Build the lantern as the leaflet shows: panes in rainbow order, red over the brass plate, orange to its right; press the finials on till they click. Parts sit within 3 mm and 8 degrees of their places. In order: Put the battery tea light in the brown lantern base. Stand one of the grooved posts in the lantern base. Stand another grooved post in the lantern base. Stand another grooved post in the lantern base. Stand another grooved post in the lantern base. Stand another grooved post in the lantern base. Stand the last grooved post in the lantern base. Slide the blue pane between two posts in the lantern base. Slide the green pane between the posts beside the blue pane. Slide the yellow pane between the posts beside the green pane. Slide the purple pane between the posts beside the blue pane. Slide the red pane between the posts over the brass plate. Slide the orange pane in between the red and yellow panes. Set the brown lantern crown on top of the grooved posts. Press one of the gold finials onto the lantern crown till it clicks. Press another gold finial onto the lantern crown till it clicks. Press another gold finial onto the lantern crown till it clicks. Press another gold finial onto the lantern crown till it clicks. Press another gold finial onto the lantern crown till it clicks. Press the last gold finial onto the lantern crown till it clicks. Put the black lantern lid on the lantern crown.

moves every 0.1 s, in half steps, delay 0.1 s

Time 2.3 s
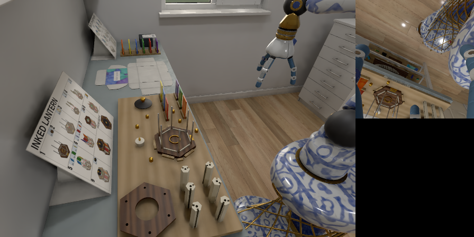C540 R592589425500600500519500402142t500418647i571541647m429541647e662520384

hold
B502496500
B506486500
B511472500
B516460500
B520452500
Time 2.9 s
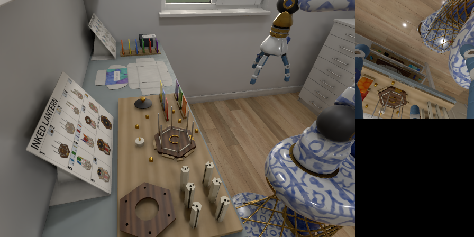C540 R586589435500600500519500402142t500418647i571541647m429541647e655520394

B522449500
B522448500
B520452500
B516461500
B511473500
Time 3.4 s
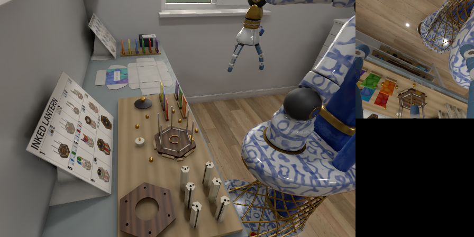C540 R570589459501600499519499402142t500418647i571541647m429541647e640520417

B506487500
hold
hold
hold
R495484498
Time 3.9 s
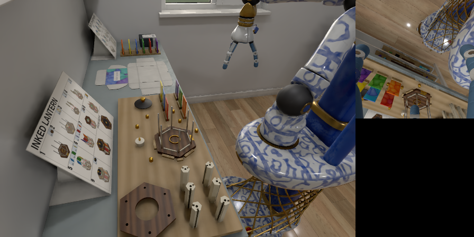C540 R568589461501600500519499402142t500418647i571541647m429541647e638520420

R487470491500502500500t500503500i498499500m502499500
R469478481500506500500t500508500i493496500m507496500
R451496470500510500500t500512500i490494500m510494500
R429514456500514500500t500510500i491495500m509495500
R412524444500516500500t500508500i491495500m509495500
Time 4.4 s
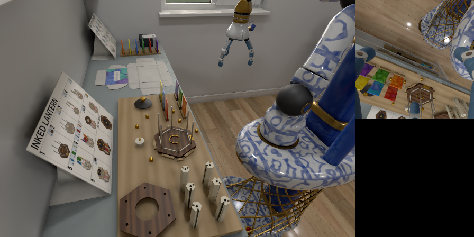C540 R558586455501600500512500401124t500430647i561535647m439535647e629517418

R403530439500518500500t500506500i491495500m509495500
R401532438499520503500t500505500i491495500m509495500
R400532436499520503500t500505500i491495500m509495500
R400532436499520503500t500507500i491495500m509495500
R398532437499520503500t500508500i491494500m509494500
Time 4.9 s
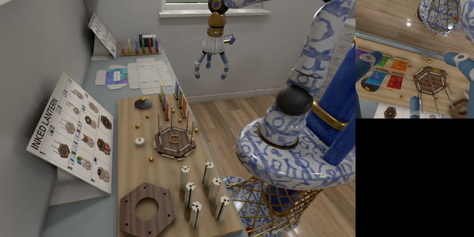C540 R531595438502600500494500400097t500440647i547527647m453527647e601511405

R398532437499518503500t500508500i490494500m510494500
R398532437499518503500t500508500i490494500m510494500
R400532436499520503500t500508500i489494500m511494500
R400532436499520503500t500508500i495497500m505497500
R400532436499518503500t500510499i495497499m505497499
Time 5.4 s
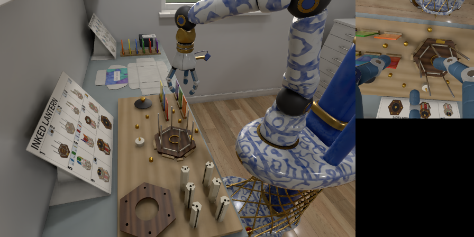C540 R504603421502600500475500403066t500453647i533519647m467519647e572517386

R400534436499518503500t500512499e417550455
R400534436499520503500t500507499i488493497m512493497e421556457
R401534438499520503500t500501500i499500500m501500500e425562467
R404538441499518503500t500501500i500500501m500500501
R418546448499516503500t500502500i504503501m496503501
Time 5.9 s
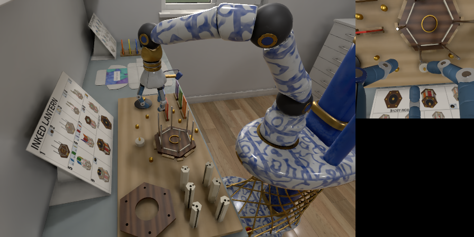C540 R478613405502600500458501409052t500462646i528516646m472516646e550534376

R435554460499512503500
R453554471499508503500
R469554481499506503500i501500500m499500500
R479554488499504503500
R486554493499504503500
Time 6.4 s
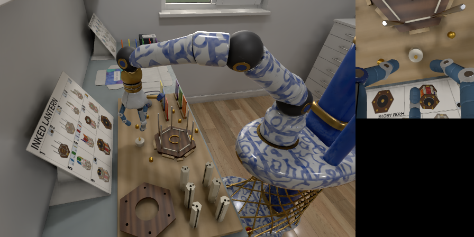C540 R466628397502600500451501413054t500464646i530517646m470517646e540546374

R492550497e487522491
R497540499
R499522498
hold
hold
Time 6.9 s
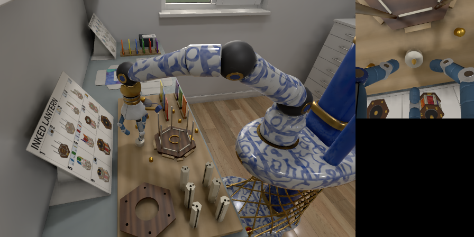C540 R465636397501600499450500413054t500464646i530517646m470517646e538550372

hold
R506514504
R511528506
R509536505
R503538503t500502500i498499500m502499500
R498538501t500507500i493496500m507496500
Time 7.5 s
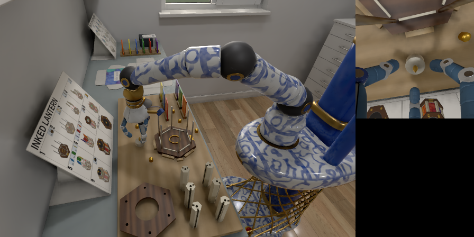C540 R466642398501600499450500413054t500464646i530517646m470517646e537551372

R499534498t500511500i490494500m510494500
R500520500t500511500i490495500m510495500
Rt500501500i497498499m503498499
Rt500504498i492496496m508496496
R500500500t500509496i486492493m514492493
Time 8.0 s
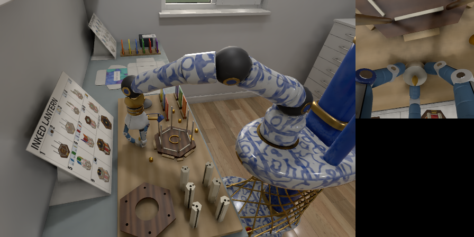C540 R466648398501600499450500413035t500474646i522512647m478512646e535553372

Rt500512495i485492493m515492493
hold
R500496500
R500478500
R500456500
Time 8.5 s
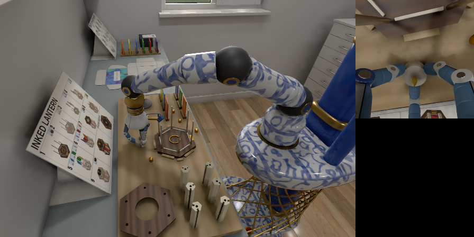C540 R466647398501600500450500413032t500475645i521512646m480511645e536552372

R502432499e516478497
R503418501
R509412500
R519412502502496499500
R537418503501494497500
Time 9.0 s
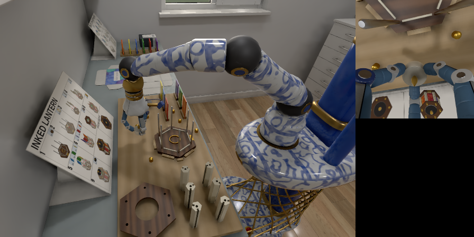C540 R467627398500600500451500413032t500476645i521512646m480511645e543543373

R557426504501490497500
R587444508501486497500e574432494
R608466509501482497500e589430496
R606496506501482497500
R591522506502486495500
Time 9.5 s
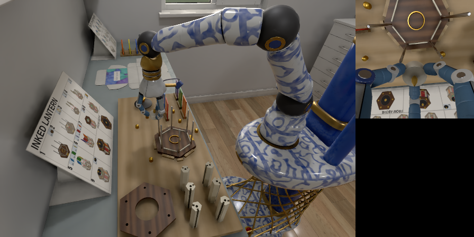C540 R489613399501600500462500407032t500476645i521512646m480511645e563525373

R564542505502490495500
R541552503501492497500
R525558502
R514560502501498497500
R506564499e471520485
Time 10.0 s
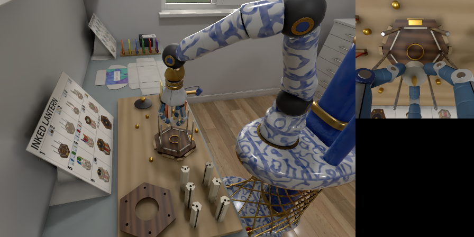C540 R502626400503600501469502405032t500476645i521512646m480511645e566524374

R502562499500500500500i486491494e469522486
R500554500e473520490
R501544502e478518495
R500524500
hold
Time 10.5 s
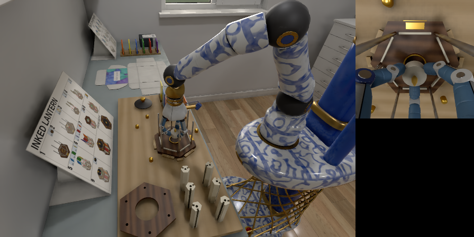C540 R503640400504600501470502405032t500475645i521511646m480511645e559529371

R500500500
R500500500
hold
R500504500498500501500
R500508500497500503500
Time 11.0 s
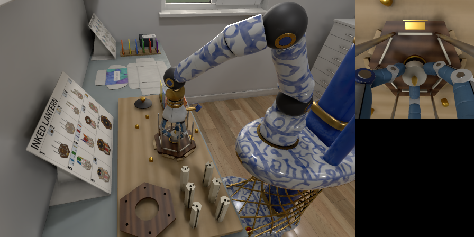C540 R503640400503600501470502405032t500475645i521511646m480511645e559529371

R500510500495498504500
R501510502
R501512502497500503500
R500512500
R500510500
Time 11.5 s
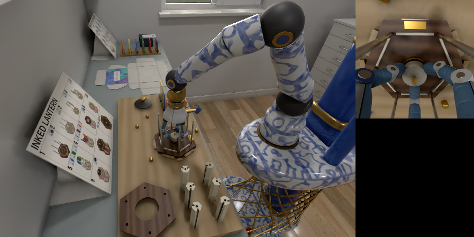C540 R503644400500600498470498405032t500475645i521511646m480511645e558528373

R500510500
R500506500
hold
hold
R500500500t500506498i492495496m508495497
R500498500t500501500i499499500m501500500
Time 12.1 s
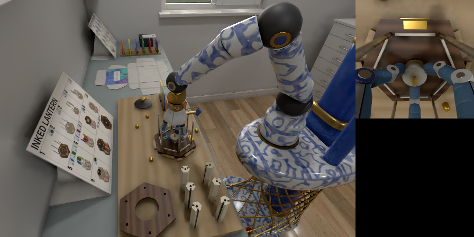C540 R503645400500600498470498405032t500475645i521512646m479512646e557529373

Rt500499500i501500500m499500500
Rt500499500i501501500m499501500
Rt500498500i501501500m499501500
Rt500497500i502501500m498501500
Rt500496500i503501500m497501500
Rt500498500i504502500m496502500
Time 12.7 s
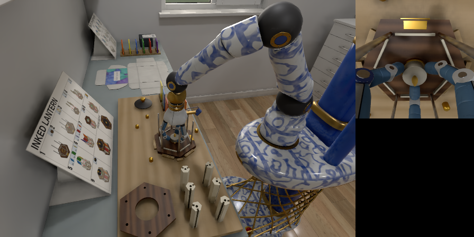C540 R503645400500600498470498405039t500472646i524513646m477513646e557529373

R500498500t500498500i503502500
R500482500i502502500m497502500
R500462500t500498501
R502440499i501501500
R500424500e539474504
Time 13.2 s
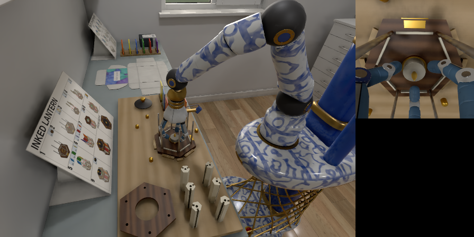C540 R503639400499600498470498405047t500469646i527516646m472516646e562525374

R502414495499506498500
R503414488501512497500t500502500i499499500m501500500
R505420473501526497500t500505500i496498500m504498500
R506430455499542498500t500505500
R509450439499556498500i496498500e537494476
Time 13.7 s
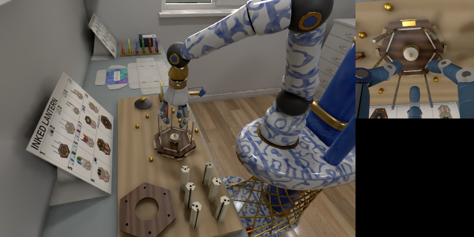C540 R503617395500600498457498410043t500471647i526515646m474515646e575519375

R511470424501568497500t500503499i497498499m503498499
R510484418501574497500t500501500i500499500m500500501
R512490417501576497500t500502499i498499499m502499499
R513490419499576498500t500505499i493496498m507496498e522514448
R512490417499576498500t500499500i500500501m501500500e522518443
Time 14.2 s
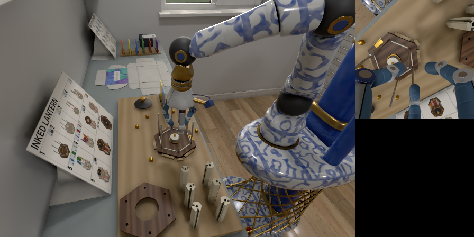C540 R506611375500600500411500455035t500475646i522513646m477513646e582521363

R512490417499576498500e523522445
R513492419499576498500e523526445
R511496424500570500500e519528447
R511504429500564500500e517530450
R508522446499548498500e509528458
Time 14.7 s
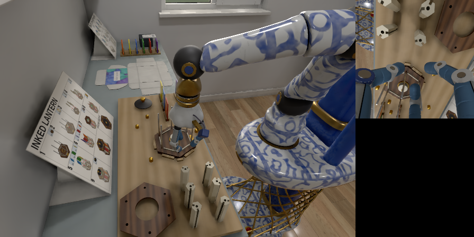C540 R509609354501600501403500523036t500474646i522513647m478513646e588528348

R506542466497532499500e500526467
R501548484498518501500
R501544493
R499528498500502500500
hold
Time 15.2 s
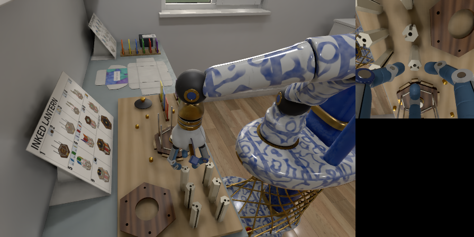C540 R510619347501600500410501543036t500474646i523513647m478513646e587533342

hold
hold
R501510502498502501500
R503522503498506501500
R503528501
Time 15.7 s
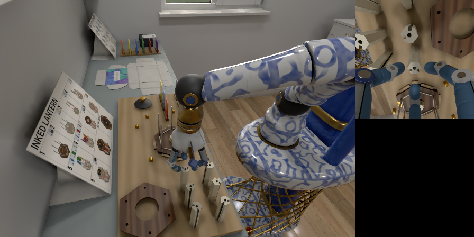C540 R510621347501600500411501545036t500474646i523513647m478513646e587534342

R501530502500504500500t500501501i497498500m501499501
R501528502t500507501i492496500m506496501
R500524500t500511500i490494500m510494500
Rt500503499i496498498m504497498
R500504500t500510496i487492494m513492494
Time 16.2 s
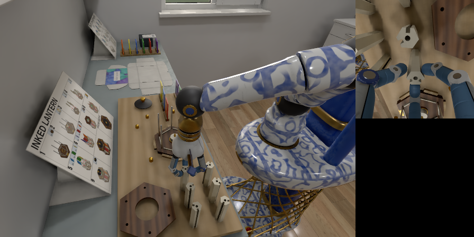C540 R510628347501600500412501547021t500481647i516509647m483510647e585536340

Rt500517491i478488486m521488487
Rt500522489i474485483m526486483
Ri475486483
Rt500520489
R500496500
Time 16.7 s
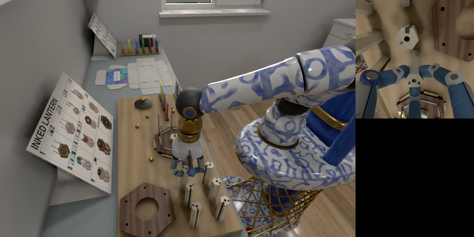C540 R510629347501600500412501547018t500483646i514508646m485509646e585536340

R500480500
R501460502e510490508
R499440507500502500500e512484512
R493428514500508500500e508482516
R482432533499520498500e493486519
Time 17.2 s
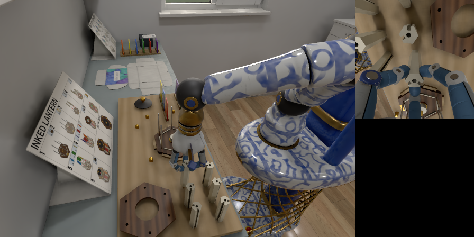C540 R510619348501600499412501548017t500483646i514508646m485509646e588532343

R472442553499532498500e476494515
R461444573499544498500e463500515
R455442587501552497500
R453440593501554497500
R452442591500554500500
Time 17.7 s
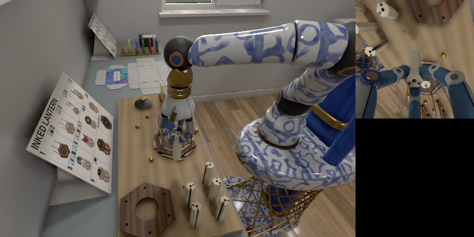C540 R501602366502600498436502577017t500483646i514508646m485509646e577532349

R456444586500552500500
R461450578502546499500
R469464561502536499500e450514521
R476480544500528500500
R484502527500518500500
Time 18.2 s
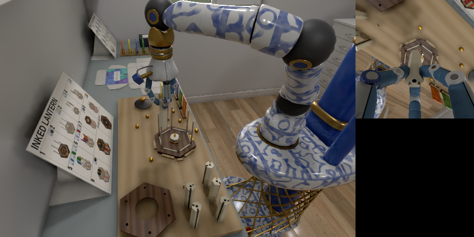C540 R491589386502600498473502596017t500483646i514508646m485509646e563534356

R492520515500508500500
R498518505
hold
hold
hold
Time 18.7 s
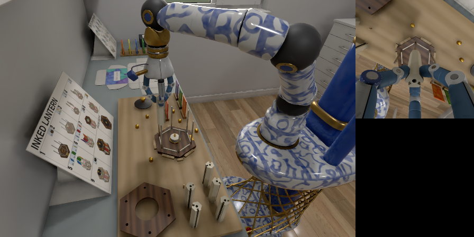C540 R489592389502600498479503598017t500483646i514508646m485509646e561535356

hold
R500504500
R499508498
R501510497
R501510497501502502500
R500510500
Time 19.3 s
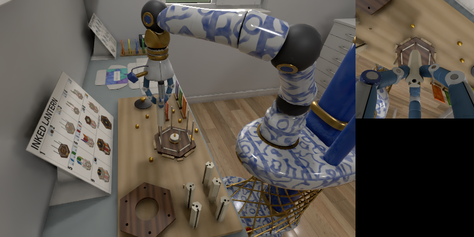C540 R489593388502600498479502598017t500483646i514508646m485509646e562535355

R500512500
R500510500
R500504500
hold
hold
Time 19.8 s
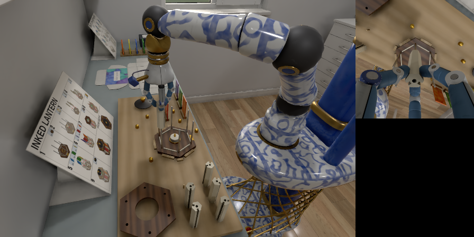C540 R489596388501600498480502598017t500483646i514508646m485509646e562536355

R500520500
R500542500
R500562500e490520483
R500576500
R499582498
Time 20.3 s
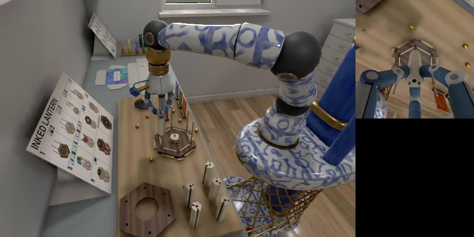C540 R489609388502600498480502598017t500483646i514508646m485509646e560540352

R500578500
R500560500
R500542500
R500528500500498500500e492516493
R500522500
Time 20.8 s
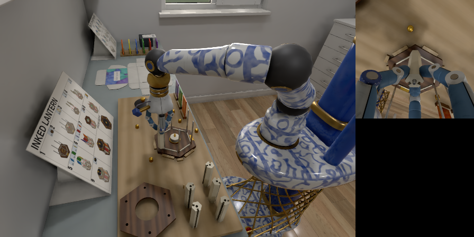C540 R489624388502600498480502598017t500483646i514508646m485509646e557544349

hold
R500502500
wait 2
R500502500t500515493i481488489m519488489
R500504500t500505498i493496497m507496497
Rt500499500i501500500m500501500
Rt500499500i501501500m499501500
Rt500499500i501501500m499501500
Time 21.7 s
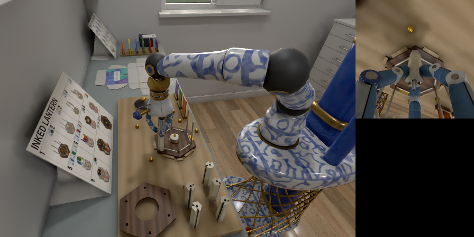C540 R489625388502600498479502598021t500481646i516509646m483510646e556545349

Rt500498500i501501500m498501500
Rt500494500i506503500m495502500
Rt500493500i506504500m495503500
Rt500495500i505503500m496502500
hold
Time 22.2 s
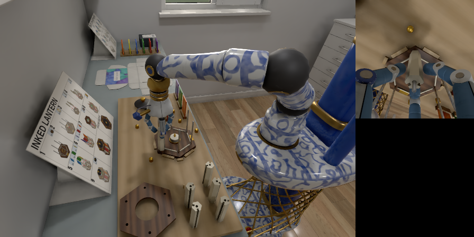C540 R489626388502600498479502598035t500474646i521513646m478513646e556545349

R500492500
R500476500i501500500
R500458500
R503444497
R507444486500494500500
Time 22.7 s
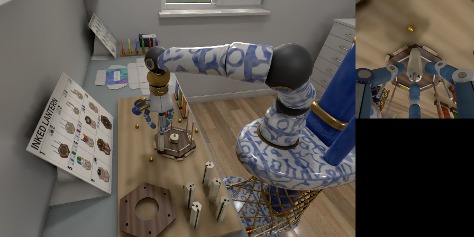C540 R489618388501600498479502598036t500474646i523513646m478513646e558542350

R514460469500486500500
R524480447500480500500e539488480
R533494428500472500500e550490470
R538502412500464500500e561488470
R544506400500460500500
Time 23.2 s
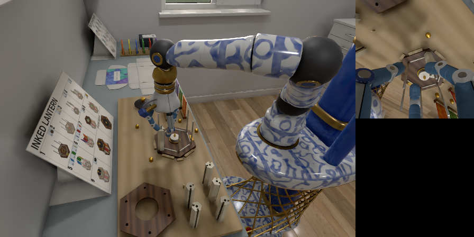C540 R496612372501600499458502591036t500474646i523513646m478513646e571538345

R545506398500458500500
R547504397500458500500
R545504398500458500500e557496480
R544506400500460500500e551502481
R538508412500464500500e542502485
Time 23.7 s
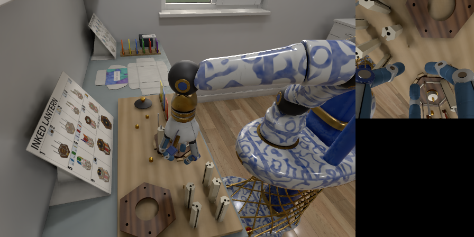C540 R508614344500600500426500568036t500474646i523513646m478513646e587536339

R531510428500472500500
R522516448500480500500
R512524473500488500500
R506526489
hold
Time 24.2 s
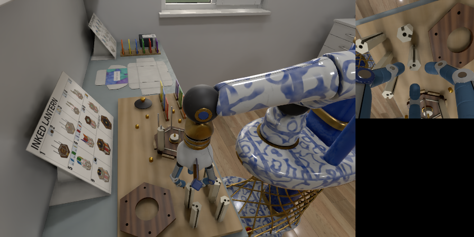C540 R513619332500600501416500554036t500474646i523513646m478513646e592537336

R500504500
hold
hold
R501510502499500498500
R502522504
R501530502
